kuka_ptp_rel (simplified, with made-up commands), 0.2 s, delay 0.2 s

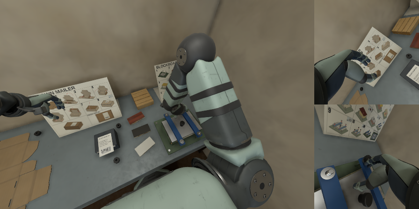R joints 129 1 7 128 40 13 70, 410 -307 108, 0 0 -100, 46 -89 0, 61, tips 12 1 104, 18 73 106, 4 75 105, -8 33 56. L joints 160 47 37 118 51 -10 -34, 482 244 349, 1 0 -100, -99 17 -1, 36, tips 12 -15 104, 20 -63 105, 6 -63 105, -8 -34 55. Torso joints 820. Base. Head -23 53. Camera 121 -27 696, 56 -24 -80, -39 -92 0

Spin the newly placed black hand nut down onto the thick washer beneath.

R: PTP_REL {A1 -0.10, A2 1.39, A3 -1.43, A4 -0.98, A5 -0.93, A6 0.51, A7 -2.12}
R: GRIP(64.8)
R: SET_middle({middle_x 0.0, middle_y 2.8, middle_z 0.2})
L: PTP_REL {A1 0.48, A2 0.13, A3 0.10, A4 0.56, A5 0.26, A6 0.04, A7 0.33}
L: GRIP(35.3)
SET_base({forward -0.2, left 0.4, turn_left 0.07})
